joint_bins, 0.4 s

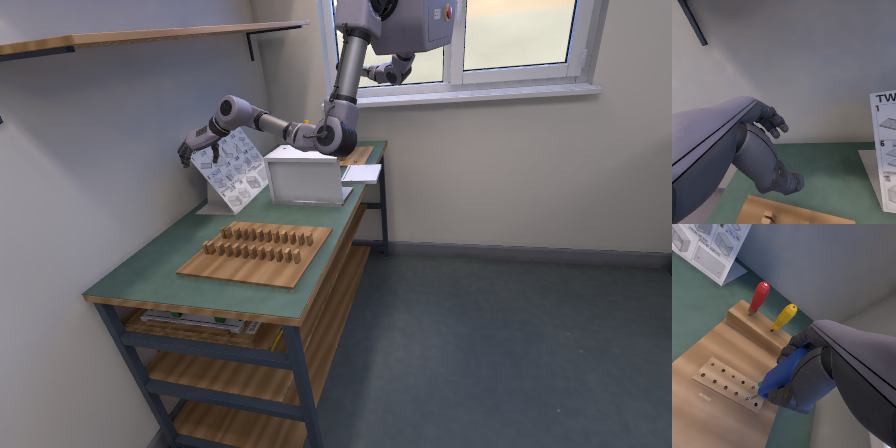R joints 29 28 67 39 -71 -28, 581 -478 1023, -11 -3 -99, 95 28 -11, 36, tips 15 18 124, 22 69 125, 5 69 126, -13 68 121, -31 63 109. L joints 0 24 105 -3 -55 60, 541 432 1094, 42 -13 -90, -71 -66 -24, 65, tips 15 -6 124, 24 -87 125, 5 -87 125, -14 -86 122, -36 -87 109. Torso joints 656. Base. Camera -450 1156 1417, 50 -72 -47, -85 -52 -11

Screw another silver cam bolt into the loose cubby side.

129 129 130 128 126 129 56 128 128 128 128 128 128 128 128 128 128 128 128 128 128 128 128 128 128 128 128 128 173 128 128 128 128 128 128 128 128 128 128 128 128 128 128 128 128 128 128 128
